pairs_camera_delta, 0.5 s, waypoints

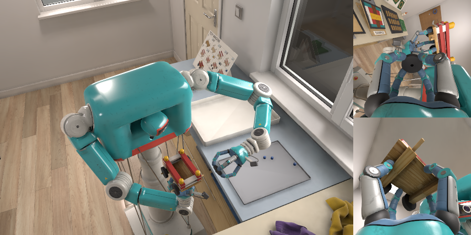R 21 212 1006, -7 -73 -68, -48 -57 67, 93, tips 0 -53 123, 39 0 123, 0 53 123, -41 0 124. L 165 202 1064, -82 55 -18, -1 -32 -95, 38, tips 0 25 122, 25 0 122, 0 -26 122, -26 0 122. Base. Camera 1203, -6 -73 -68

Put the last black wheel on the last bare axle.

R: position x=+0 y=+0 z=+0 grip=-15 thumb thumb_x=+0 thumb_y=+42 thumb_z=-10 index index_x=-49 index_y=+3 index_z=-29 middle middle_x=+0 middle_y=-55 middle_z=-20 ring ring_x=+49 ring_y=+3 ring_z=-30 | L: position x=-43 y=+0 z=-59 rotation rx=-8.9 ry=-4.4 rz=+9.7 grip=-15 thumb thumb_x=+0 thumb_y=-12 thumb_z=-4 index index_x=-18 index_y=+0 index_z=-7 middle middle_x=+0 middle_y=+19 middle_z=-8 ring ring_x=+17 ring_y=+0 ring_z=-7 | base forward=+0 left=+0 turn_left=+0.0
